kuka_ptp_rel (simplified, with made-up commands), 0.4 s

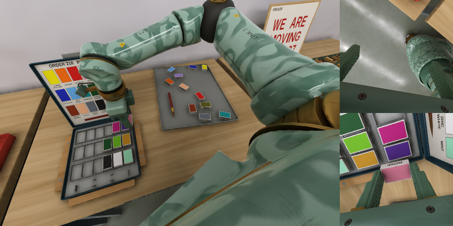R joints 110 28 -102 109 -115 96 -15, 457 -92 64, -1 -1 -100, 91 -42 0, 43. L joints 29 132 -17 131 148 -81 44, 324 404 193, 0 0 -100, 0 -100 0, 110. Torso joints 249. Base. Head -39 53. Camera 162 -46 435, 47 -38 -80, -63 -78 0

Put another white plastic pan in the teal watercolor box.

R: PTP_REL {A1 -1.94, A2 -12.35, A3 0.34, A4 -15.09, A5 1.37, A6 -0.45, A7 -4.51}
R: GRIP(29.8)
